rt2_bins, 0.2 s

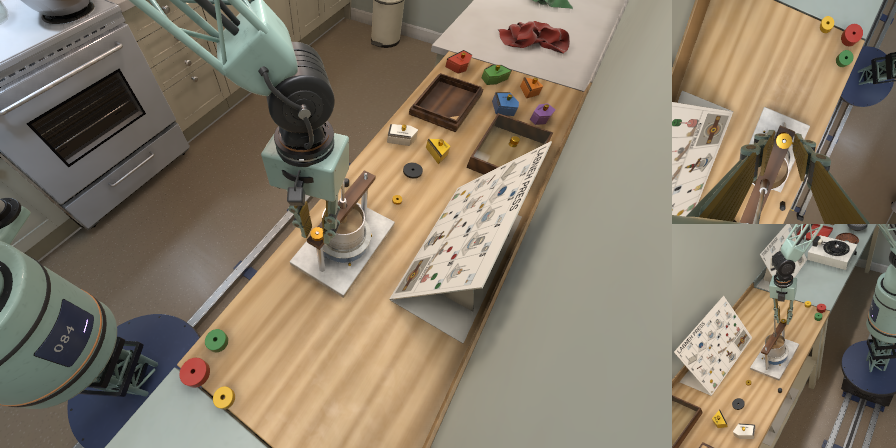R 704 201 1010, 0 0 -100, -96 27 0, 37. Base. Camera 788 -196 1626, -6 55 -83, 100 6 -3

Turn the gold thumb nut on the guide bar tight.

0 128 128 128 128 128 189 201 128 128 128
